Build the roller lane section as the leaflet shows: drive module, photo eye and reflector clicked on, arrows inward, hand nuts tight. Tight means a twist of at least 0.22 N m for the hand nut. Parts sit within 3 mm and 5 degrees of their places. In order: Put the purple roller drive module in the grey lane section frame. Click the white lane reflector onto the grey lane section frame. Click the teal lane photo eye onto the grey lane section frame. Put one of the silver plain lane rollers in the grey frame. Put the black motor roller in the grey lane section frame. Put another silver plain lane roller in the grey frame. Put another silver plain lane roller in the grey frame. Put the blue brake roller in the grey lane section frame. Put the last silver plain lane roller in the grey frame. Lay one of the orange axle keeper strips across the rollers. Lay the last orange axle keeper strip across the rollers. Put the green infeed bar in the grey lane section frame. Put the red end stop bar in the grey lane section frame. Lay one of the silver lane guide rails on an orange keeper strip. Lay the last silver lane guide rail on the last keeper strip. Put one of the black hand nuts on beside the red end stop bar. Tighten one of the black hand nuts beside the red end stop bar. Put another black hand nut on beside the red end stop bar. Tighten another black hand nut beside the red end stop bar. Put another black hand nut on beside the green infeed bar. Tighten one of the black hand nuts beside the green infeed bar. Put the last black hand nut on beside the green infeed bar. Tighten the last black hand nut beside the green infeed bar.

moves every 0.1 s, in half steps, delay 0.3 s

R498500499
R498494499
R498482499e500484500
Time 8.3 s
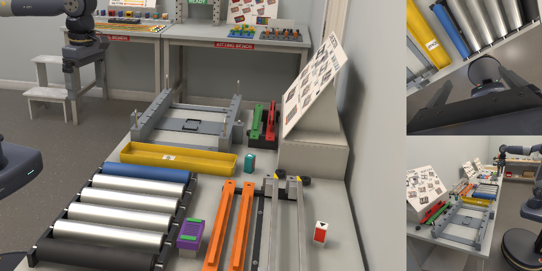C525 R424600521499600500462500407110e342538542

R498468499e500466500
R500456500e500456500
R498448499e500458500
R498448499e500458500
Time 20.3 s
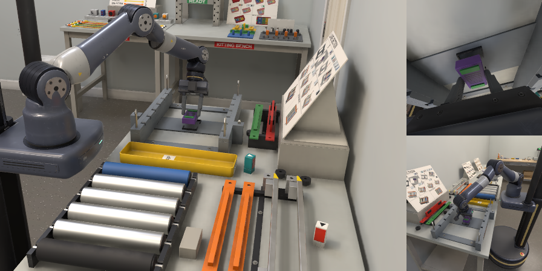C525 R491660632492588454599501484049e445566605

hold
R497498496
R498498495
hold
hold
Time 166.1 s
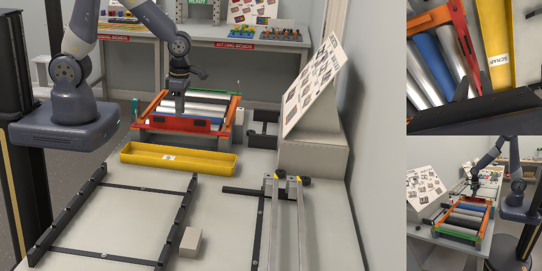C525 R482636580500600500483500401028e425515583

hold
hold
B500497500
B500489500
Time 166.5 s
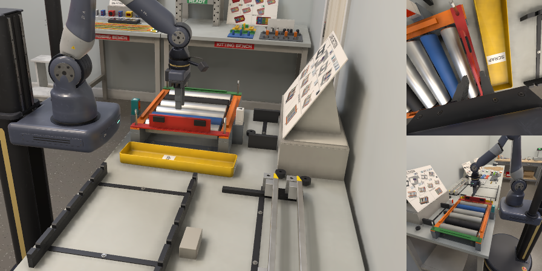C525 R482631580500600500483500401028e421514584

B500477500
B500464500
B500454500
R499498497 B500446500
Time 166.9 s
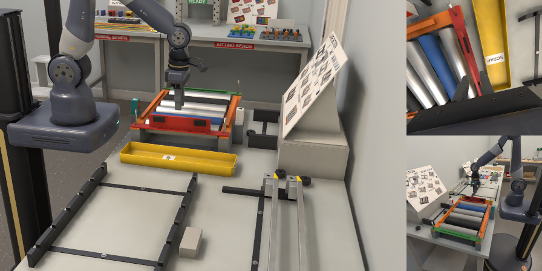C525 R482631579500600500483500401028e421514582

B500440501
B500436501
B500436500
B500437500
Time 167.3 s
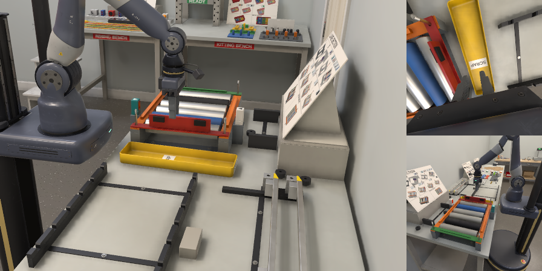C525 R478631557499600500483500401028e418514563

B500440501
B500447500
B500457500
B500467500
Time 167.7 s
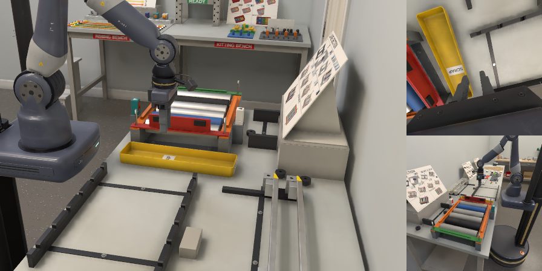C525 R474631529500600500483500401028e413514536

B500479500
hold
hold
hold
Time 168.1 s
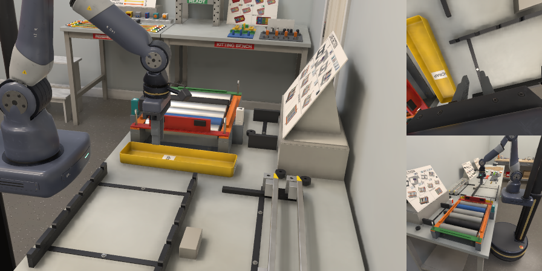C525 R471631512500600500483500401028e410514517

hold
hold
R520502485498492499500
R547506471497484501500
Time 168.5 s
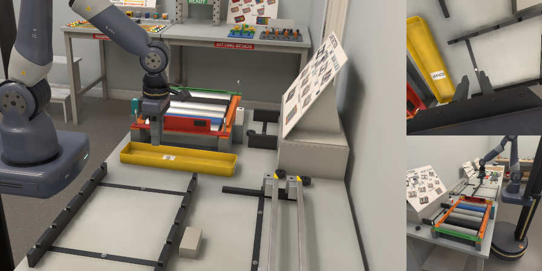C525 R471631512500600500483500401028e409514515

R572510454495472502500
R590514445491462500500
R602516437490450498500
R611516433488442497500
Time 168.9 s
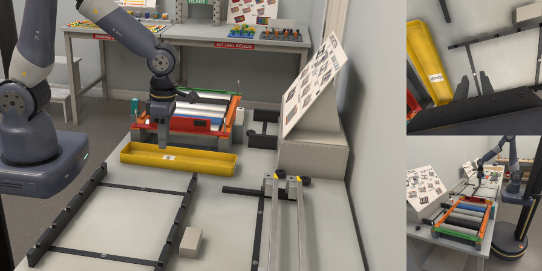C525 R476631509499600499489499401028e414515514

R615514430486438496500
R615514430486434493500
R616516431486432491500
R617516434489432490500
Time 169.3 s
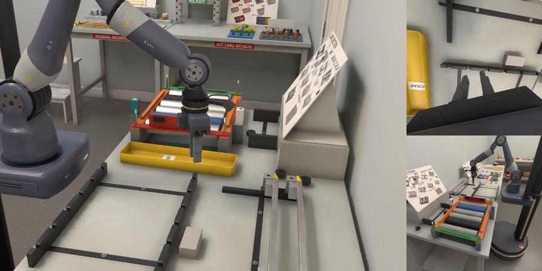C525 R500635494502600491530491405028e430524510

R617514434490432489500
R616514433491434487500
R615518434493438488500
R613522438494444489500
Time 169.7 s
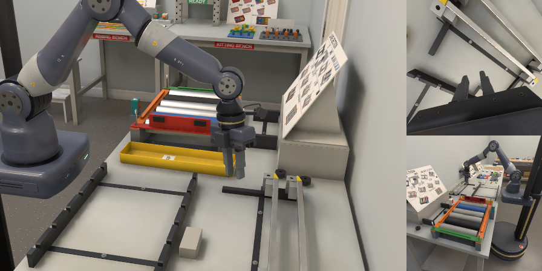C525 R525639480512598487571482432028e445536504

R604528443494452489500
R586532452496464489500
R562534467499476493500
R536534479500486496500
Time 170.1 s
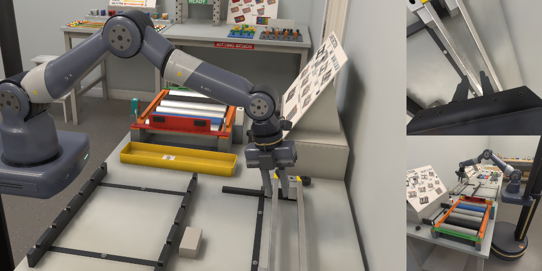C525 R550644466524597491591474469028e458554495

R515522492
hold
R500498500499500497500
hold
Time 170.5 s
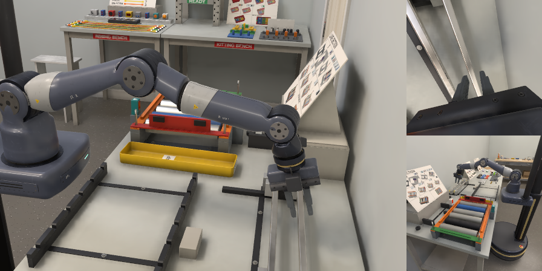C525 R561651460529596495594471484028e466575489

hold
R499516502
R501534503
R500542500
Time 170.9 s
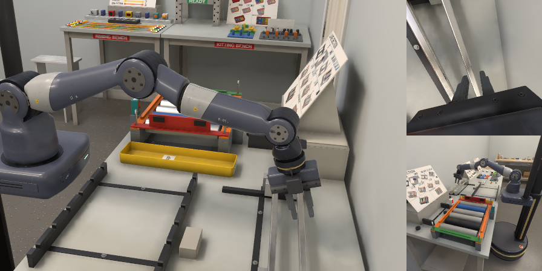C525 R562652459530595494594470484028e466576489

R498534499
R498522499
hold
hold
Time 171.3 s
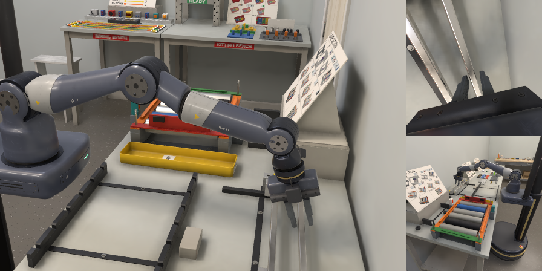C525 R562659460530595494594470484028e467579489

hold
hold
R497498501500500500472
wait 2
R498498499
R498494499
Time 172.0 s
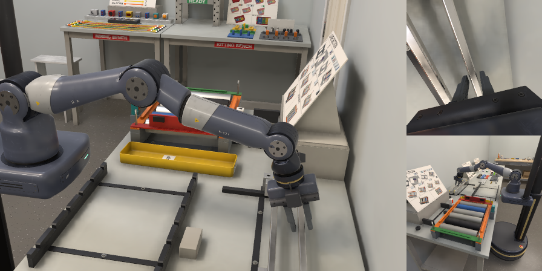C525 R562661460530595494594470484028e467581489

R500474500
R499450502
R495424511501500498500
R486394520
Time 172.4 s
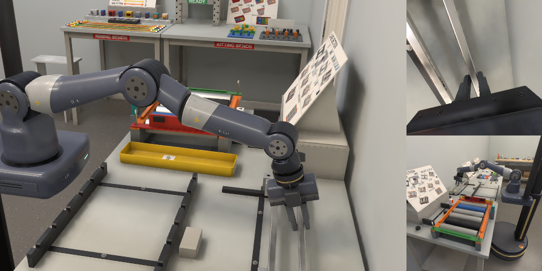C525 R562660460529596495594470484018e467581489

R476392537500500500500
R466404553
R458426571501498503500
R450440583500498504500
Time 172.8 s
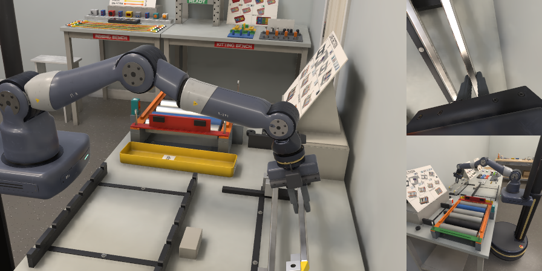C525 R561646462530595495594470484015e465570490

R447460590502500505500
R444474595502500505500
R442486595
R442494596502498505500
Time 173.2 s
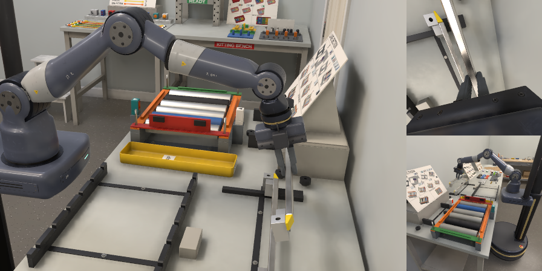C525 R553630476528596495594471484015e457550499

R442496596502500505500
R442496595502500505500
R442494596502498505500
R442496596501498507500
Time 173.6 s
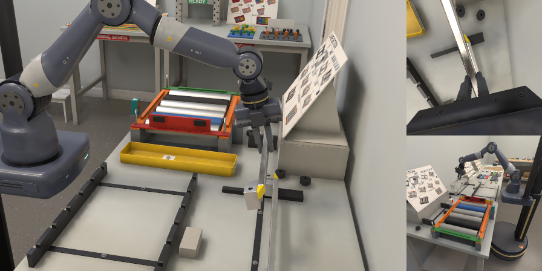C525 R542627494526596495595474484015e448538509

R441496594501500507500
R441496594502500505500
R442494596502498505500
R442496596502498505500
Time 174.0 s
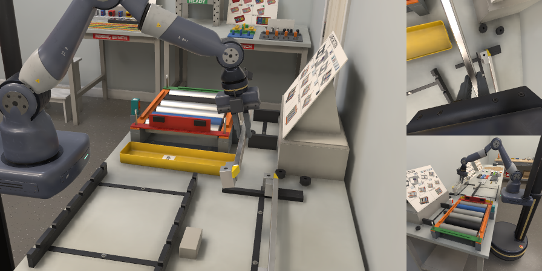C525 R529627517521598496596478484015e441530518

R443496593504498506500
R442496595503500508500
R440496595501500507500
R440496595502498505500
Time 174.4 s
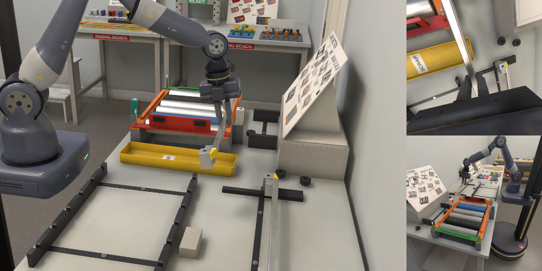C525 R518627536518598496597482484015e434526527

R441494594502498505500
R442494595502498505500
R442496595502500505500
R443496593504500506500
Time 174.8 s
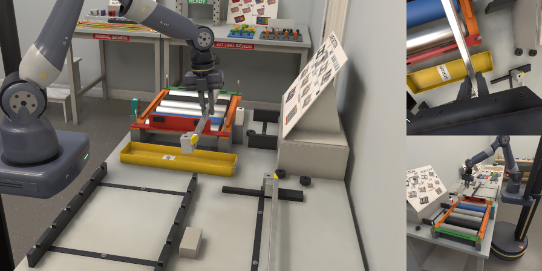C525 R504627559513599497598487483015e429524534

R442496595503498508500
R442494595
R442494595502500505500
R442494595502500505500
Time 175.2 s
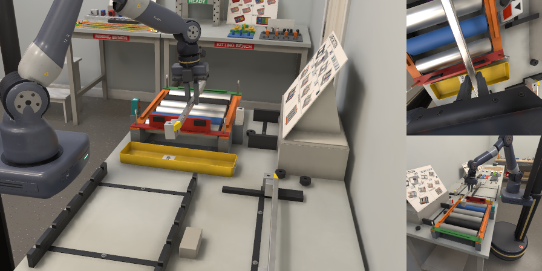C525 R492627580509600498598491483015e425524543

R442496595502498505500
R442496595502498505500
R443496593504500506500
R444496591
